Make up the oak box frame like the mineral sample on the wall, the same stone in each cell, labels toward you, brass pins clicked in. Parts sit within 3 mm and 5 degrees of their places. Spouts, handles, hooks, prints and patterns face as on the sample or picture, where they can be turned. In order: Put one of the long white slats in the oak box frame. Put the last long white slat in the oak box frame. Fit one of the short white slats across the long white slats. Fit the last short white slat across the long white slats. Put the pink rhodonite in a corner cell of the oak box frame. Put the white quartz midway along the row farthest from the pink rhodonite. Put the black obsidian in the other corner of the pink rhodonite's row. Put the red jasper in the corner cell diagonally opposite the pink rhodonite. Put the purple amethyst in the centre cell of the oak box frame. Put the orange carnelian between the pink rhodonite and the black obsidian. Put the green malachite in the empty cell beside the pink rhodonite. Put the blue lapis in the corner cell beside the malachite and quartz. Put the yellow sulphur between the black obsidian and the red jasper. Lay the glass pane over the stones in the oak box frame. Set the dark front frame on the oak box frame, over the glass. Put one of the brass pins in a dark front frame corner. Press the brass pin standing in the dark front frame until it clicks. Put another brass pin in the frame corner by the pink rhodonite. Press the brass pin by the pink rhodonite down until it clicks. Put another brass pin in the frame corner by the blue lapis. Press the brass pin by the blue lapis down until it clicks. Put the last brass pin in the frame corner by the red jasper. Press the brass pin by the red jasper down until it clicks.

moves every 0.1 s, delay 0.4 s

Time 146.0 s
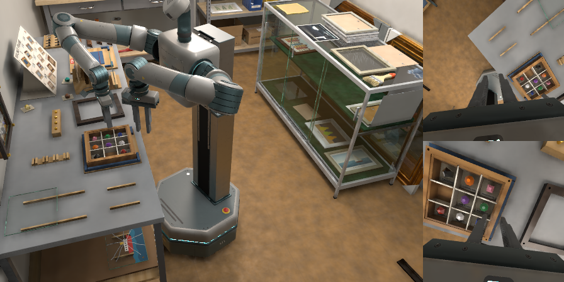C539 R378782631502600501449500586039e330684695 L438732553499600500402499522031e514668515

R441500529502474500500
R441499529502474500500e503506531
R441499529502474500500e504504527
R441499528502474500500
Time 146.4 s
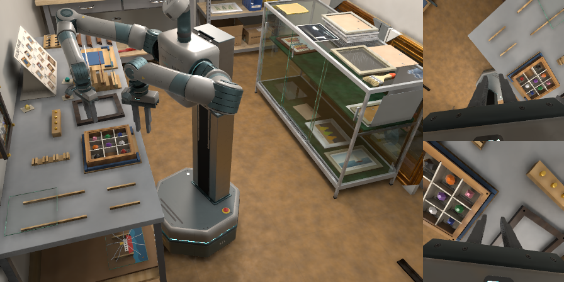C539 R357782641504600503424501565039e329687715 L438732553499600500402499522031e514668515

R441500528502473501500
R441500528502473501500
R441500528502474501500e501506510
R441499528502474501500e501503507
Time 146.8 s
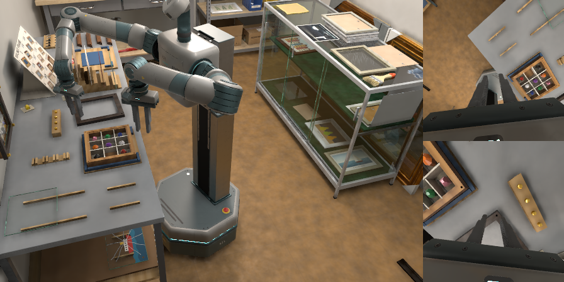C539 R335783651503600506408501538039e330690728 L437732553500600500402500522031e514668515

R441499528502474502500
R441499528502474502500
R441499527502474502500
R440499527502474502500
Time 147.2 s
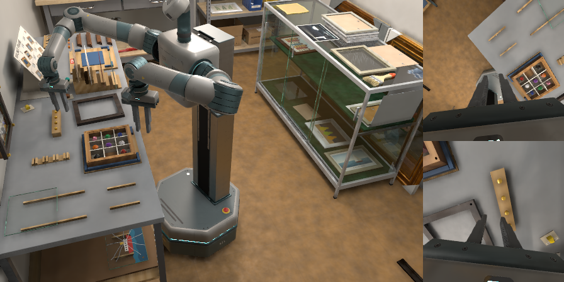C539 R314783661502600509400501507039e331693735 L438732553500600500402500522031e514668516

R440499527502473502500e497504492
R440499527502473502500
R441499527502474503500
R445500525502476503500
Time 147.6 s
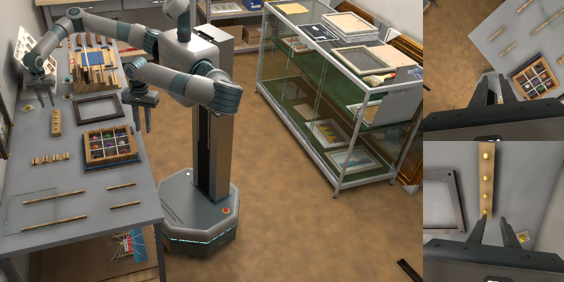C539 R293783671498599511403501476039e331695738 L438732553500600500402500522031e514668515

R456502519502480503500
R470504512501486502500
R484503505
hold
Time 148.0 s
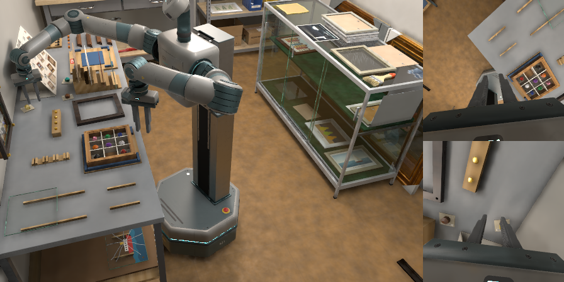C539 R271783681494599511416501446039e330697736 L437732553500600500402500522031e514668516

R500499500500499501500
hold
hold
hold
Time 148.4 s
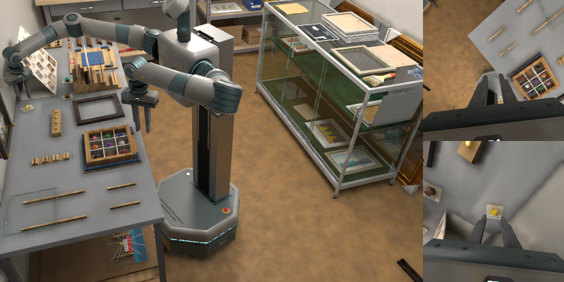C539 R258785686490599511428500431039e329700733 L437732553500600500402500522031e514668516

hold
R502498499
R503498498
hold
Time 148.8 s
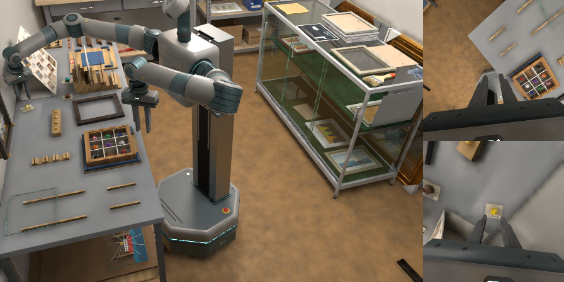C539 R258785686489599511428500430039e329700733 L437732553500600500402500522031e514668516

hold
hold
R501508501
R501518501e498506493
R502527501
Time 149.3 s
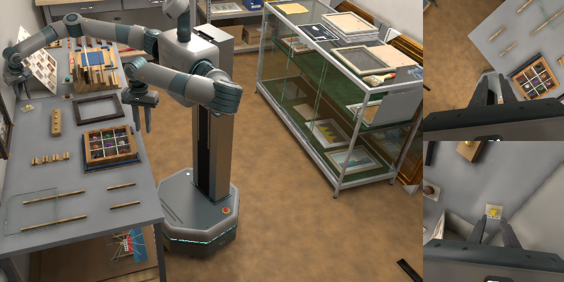C539 R258785686489599511428500430039e329700733 L437732553500600500402500522031e514668516

R501528500
R502526500
R501520500
R502512500
R501504500500500501500
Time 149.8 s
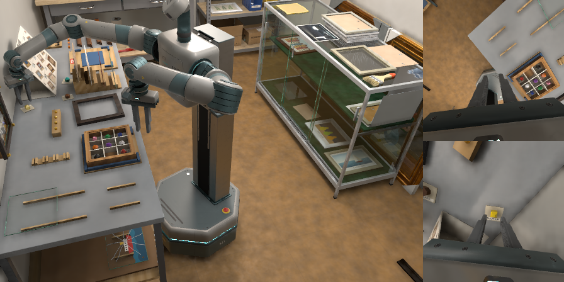C539 R258790686489599511428500430039e329702732 L438732553500600500402500522031e514668516

hold
hold
hold
R501499500500500500462
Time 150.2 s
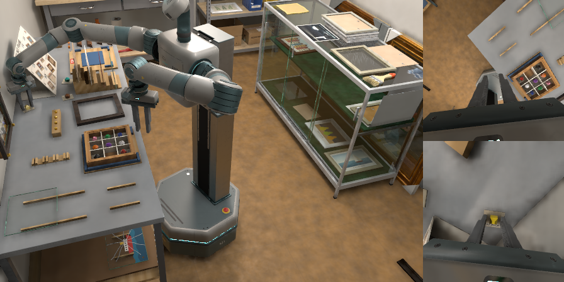C539 R258798686490599511428500430039e328706731 L437732553500600500402500522031e514668516

hold
hold
hold
hold
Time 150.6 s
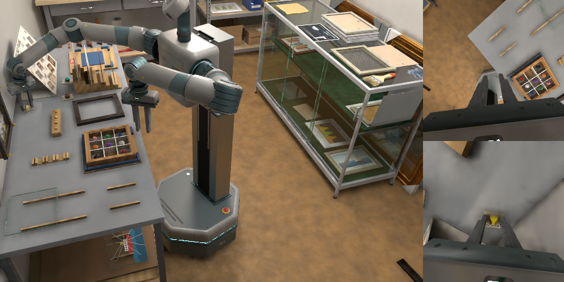C539 R258799686489599511428500430039e329706731 L438732553500600500402500522031e514668516

hold
R502485501
R502470500
R505452500500502500500e503478505
R511444498500506500500e504475506
R526447493499515499500e506472509
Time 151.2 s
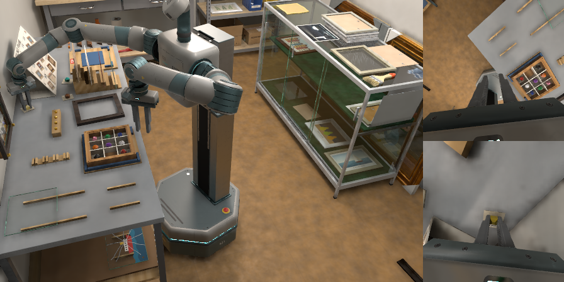C539 R258799686489599511428500430020e328706731 L437732553500600500402500522031e514668516

R543457489498524498500
R554465486498531498500
R560470485498533498500
R561471484498534498500
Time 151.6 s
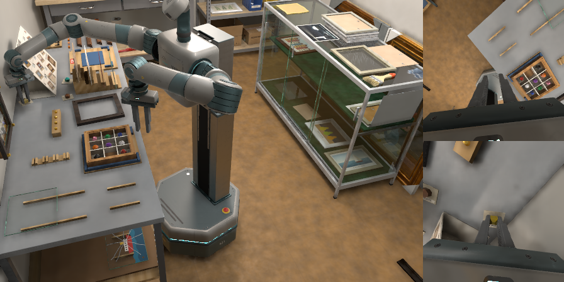C539 R259785686489599511427499432020e330699734 L437732553500600500402500522031e514668516

R561472484497535498500e507486512
R561471484497535498500e507484510
R561471483497535498500
R561471483497535498500
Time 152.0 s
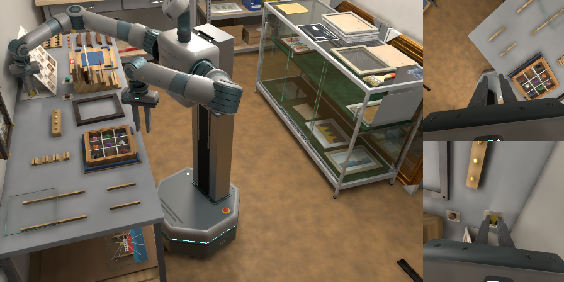C539 R276771681493599511408498460020e333692740 L438732553500600500402500522031e514668516

R560472483497535499500
R560472483497535499500
R560472483497535499500e506482502
R560471483498535500500
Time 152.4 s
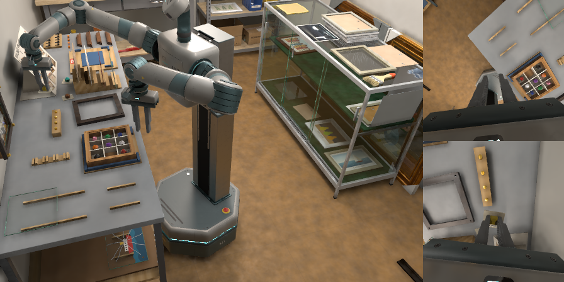C539 R297761675499600509400498501020e336686746 L437732553500600500402500522031e514668515

R560471483498535500500
R560471483498535500500
R560472483497535500500
R559471483498534501500e508469488
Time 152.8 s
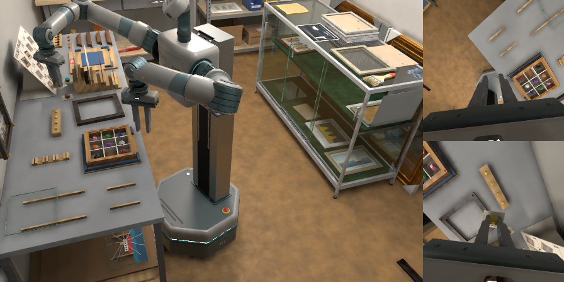C539 R317752670502600506410499543020e338682748 L437732553500600500402500522031e514668515

R557473485498533501500
R548477487499528501500
R536483490499521500500
R521490494499512499500
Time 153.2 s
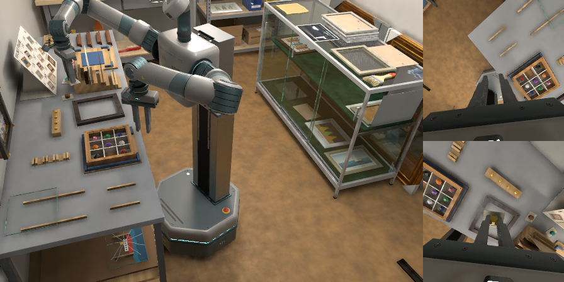C539 R338742664501600502436499577020e340674747 L438732553500600500402500522031e514668515

hold
R503498500
hold
hold
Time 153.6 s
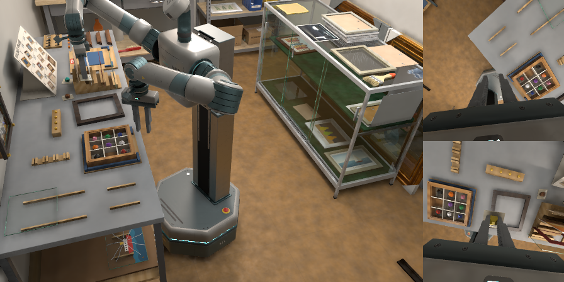C539 R355733659499600500466499594020e343663743 L438732553500600500402500522031e514668516

hold
B501505498
B502512495
B504522490
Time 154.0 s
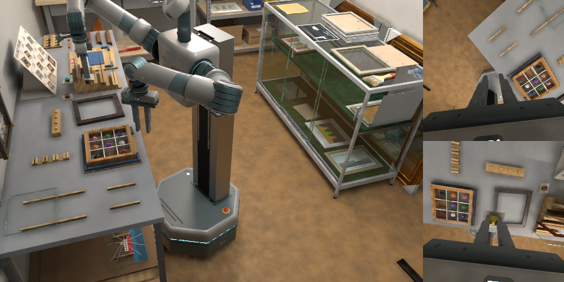C539 R357732658500600500470500595020e344662742 L437732553500600500402500522031e514668515

B506530486
B507539483
B508546480
B510552477
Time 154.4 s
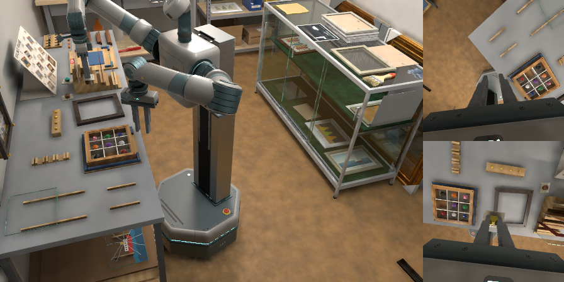C539 R358733657500600499471501596020e345662741 L437732551500600499403500523031e514668513

B511557475
B512562473
B513565471
B514567469
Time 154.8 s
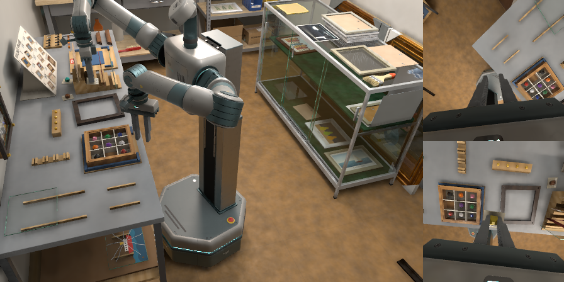C539 R366732647500600500477500597020e356662733 L439732537500600500404500528031e514668497

B514568469
B514568470
B513567471
B512564471
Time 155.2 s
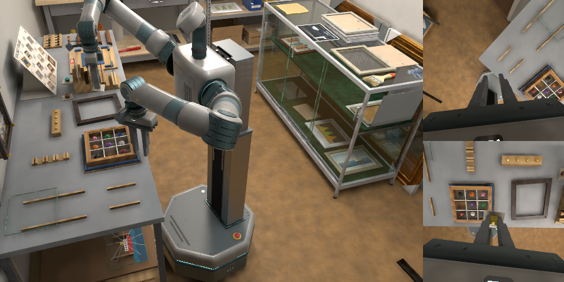C539 R376732632500600500485500599020e373662719 L440732516500600500407500536031e510668471

B512560473
B511556475
B510550478
B508543480
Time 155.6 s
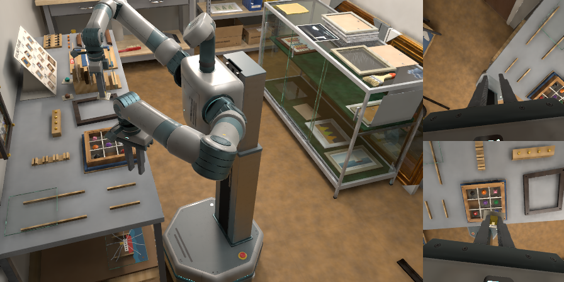C539 R386732615500600500494500600020e391662702 L439732493500600500410500545031e505668442

B506535484
B505528488
B503519492
B502510495
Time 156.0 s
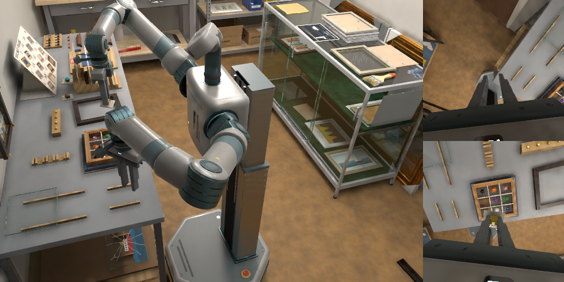C539 R392732600500600500501500600020e404662687 L436733475499600500414499551031e498668419

hold
hold
hold
hold
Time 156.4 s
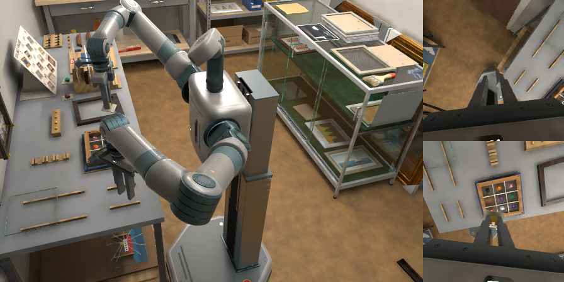C539 R395732594500600500505500600020e411662678 L435733467499600500416499554031e494668407

hold
R500511497500498499500
R499524496500495498500
R497541495500491496500
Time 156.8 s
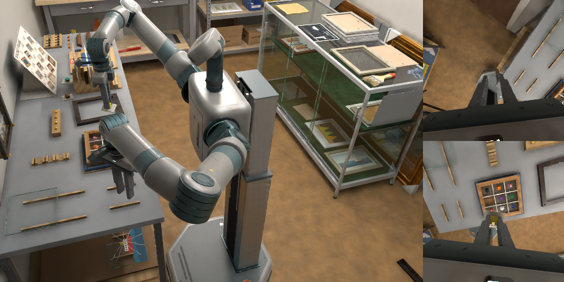C539 R395732595500600499505501600020e411662678 L434732468500600500416500554031e493668407

R495550494500489495500
R495557493500488495500e476525485
R495558492500488495500e476525483
R496558492501487495500e475526480
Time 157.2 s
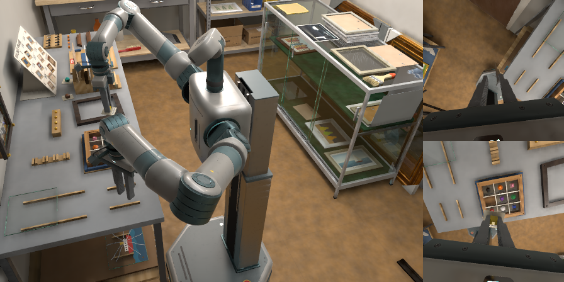C539 R394738593502600500501500600020e409664677 L435732468499600500416500554031e493668406

R496558492501487495500e475528479
R496558493501488496500e476529477
R496555494501490496500e479527480
R497545496500493498500
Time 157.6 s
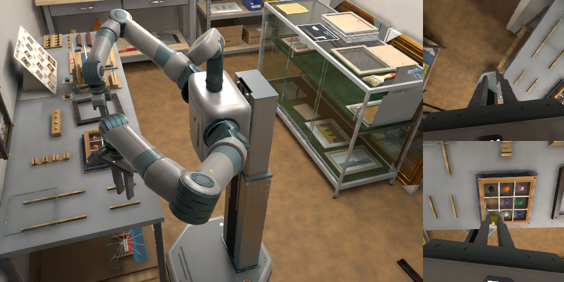C539 R392758590509600501486500599020e401672673 L434732468500600500416500554031e493668406

R499533498500496499500
R500518499
hold
hold
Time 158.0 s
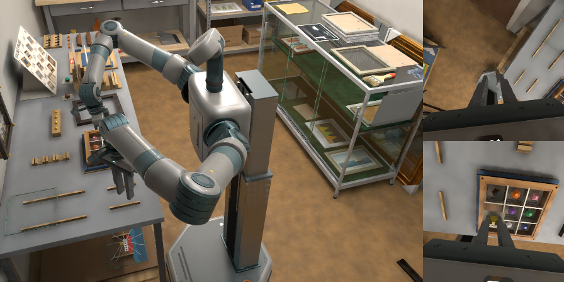C539 R391779588515599505472500596020e393682665 L434732468500600500416500554031e493668406

R501499501
hold
hold
hold
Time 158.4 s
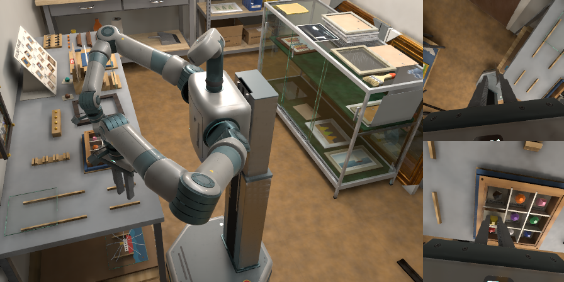C539 R390785587515599505470500595020e390687662 L435732468499600500416500554031e494668406

R501499501
R501499502
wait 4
R500501500
R499503499
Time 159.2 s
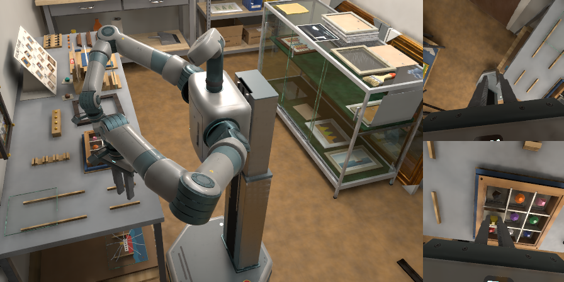C539 R390785588515599505470500595020e391687663 L434732468500600500416500554031e494668406

R499506499
R500506500
R501506500
R501506500
R501506500
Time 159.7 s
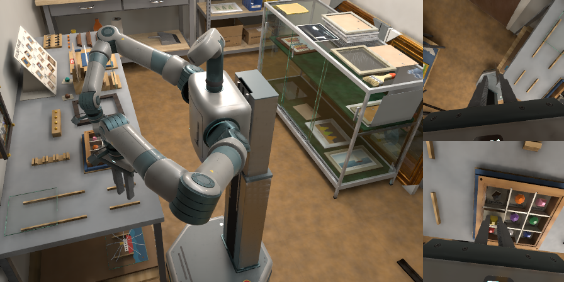C539 R390786588515599505470500595020e390687663 L434732468500600500416500554031e494668406

R501506501
R501506501
R501506501
R501506500
